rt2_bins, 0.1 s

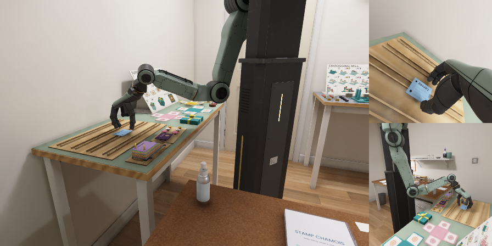R 244 514 46, -1 0 -100, 79 62 -1, 59, tips 19 17 149, 31 96 150, 9 95 150, -13 48 80. Base. Camera -705 721 342, 84 -46 -30, -49 -87 -1

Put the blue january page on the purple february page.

0 128 128 126 127 128 128 124 128 128 128 128 128 128 128 128 128 128 128 128 128 128 128
